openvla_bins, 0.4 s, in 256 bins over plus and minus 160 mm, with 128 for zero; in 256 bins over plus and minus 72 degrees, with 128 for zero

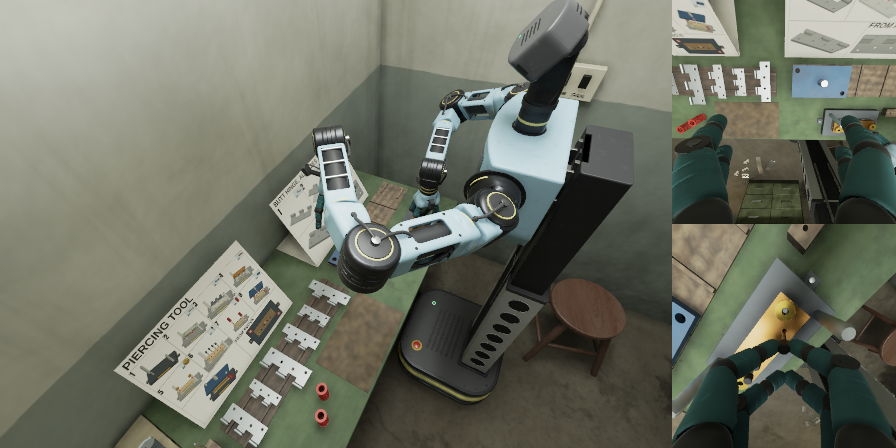R 315 -25 1176, 8 65 75, 98 -18 5, 7, tips 19 -11 130, 19 11 131, -19 7 128, -19 -6 128. L 2 -38 883, 8 65 75, 49 -68 54, 112, tips 19 66 131, 19 -66 131, -19 -66 131, -19 66 131. Base. Camera 1002, -8 -65 -75

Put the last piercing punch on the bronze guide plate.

129 129 129 128 128 128 0 128 128 128 128 128 128 128 128 128 128 128 128 128 128 128 128 128 128 255 128 128 128 128 128 128 128 128 128 128 128 128 128 128 128
